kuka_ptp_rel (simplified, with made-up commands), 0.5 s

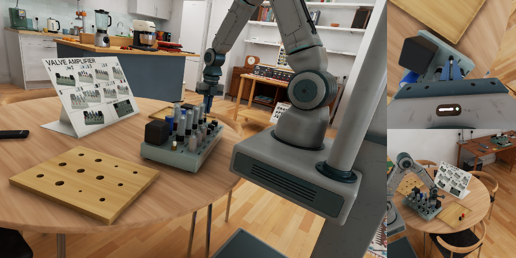R joints 6 27 -4 124 3 29 21, 464 -61 845, 0 0 -100, -54 -84 0, 5. Torso joints 484. Base. Camera -99 772 1128, 56 -75 -35, -77 -63 13

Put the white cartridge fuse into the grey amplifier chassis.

PTP_REL {A1 0.16, A2 1.36, A3 0.15, A4 0.03, A5 0.17, A6 -1.37, A7 -0.19}
GRIP(0.2)
